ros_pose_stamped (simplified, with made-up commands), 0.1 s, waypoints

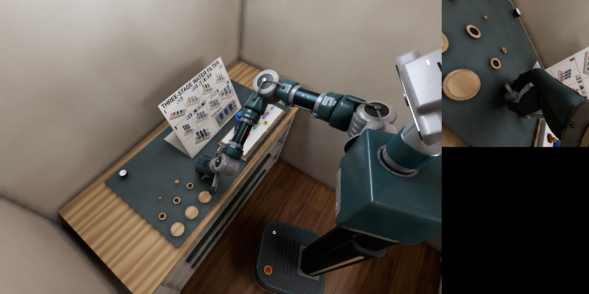R 542 -101 38, -2 -25 -97, 100 -10 0, 26, tips 15 26 124, 24 67 125, 7 67 125, -10 40 66, -21 39 59. Base. Camera 338 348 954, 17 -54 -82, -96 -29 0
pose: {position: {x: 0.5417, y: -0.1006, z: 0.0382}, orientation: {x: 0.734, y: 0.667, z: -0.095, w: 0.087}}
gripper: {position: 0.0260}
thumb: {thumb_x: 0.0150, thumb_y: 0.0264, thumb_z: 0.1244}
index: {index_x: 0.0235, index_y: 0.0674, index_z: 0.1254}
middle: {middle_x: 0.0065, middle_y: 0.0673, middle_z: 0.1251}
ring: {ring_x: -0.0097, ring_y: 0.0400, ring_z: 0.0658}
little: {little_x: -0.0213, little_y: 0.0392, little_z: 0.0595}
base: {forward: 0.0000, left: 0.0000, turn_left: 0.000}

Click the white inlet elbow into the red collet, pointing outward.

pose: {position: {x: 0.5414, y: -0.1004, z: 0.0368}, orientation: {x: 0.737, y: 0.665, z: -0.093, w: 0.084}}
gripper: {position: 0.0134}
thumb: {thumb_x: 0.0151, thumb_y: 0.0328, thumb_z: 0.1244}
index: {index_x: 0.0236, index_y: 0.0597, index_z: 0.1255}
middle: {middle_x: 0.0065, middle_y: 0.0598, middle_z: 0.1251}
ring: {ring_x: -0.0106, ring_y: 0.0400, ring_z: 0.0663}
little: {little_x: -0.0217, little_y: 0.0392, little_z: 0.0596}
base: {forward: 0.0001, left: -0.0002, turn_left: 0.000}
